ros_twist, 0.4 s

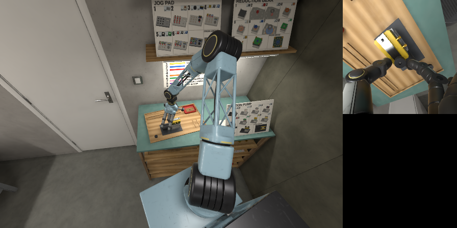R 664 -154 1032, -1 0 -100, -65 76 0, 36, tips 0 -30 176, 30 124 157, 0 29 178, -30 124 157. Camera 10 169 1916, 59 -29 -75, -44 -90 0

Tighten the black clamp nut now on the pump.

twist: {linear: {x: -0.002, y: -0.001, z: -0.001}, angular: {x: 0.00, y: -0.01, z: -0.05}}
gripper: {position: 0.026}
thumb: {thumb_x: 0.000, thumb_y: 0.013, thumb_z: 0.000}
index: {index_x: 0.000, index_y: 0.000, index_z: 0.000}
middle: {middle_x: 0.000, middle_y: -0.015, middle_z: 0.001}
ring: {ring_x: 0.000, ring_y: 0.000, ring_z: 0.000}
